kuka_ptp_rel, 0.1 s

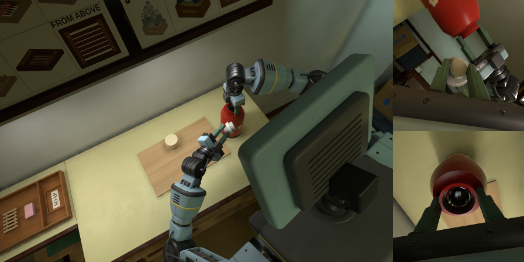R joints 110 27 -76 79 -96 102 158, 578 -158 1005, 0 0 -100, -96 29 0, 59. L joints 65 27 -44 111 -100 42 105, 500 -33 1036, 26 -95 -18, 66 3 75, 29. Torso joints 433. Base. Camera 177 263 1853, 43 -23 -87, -62 -78 -10

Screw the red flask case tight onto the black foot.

R: GRIP(48.5)
L: GRIP(0.4)
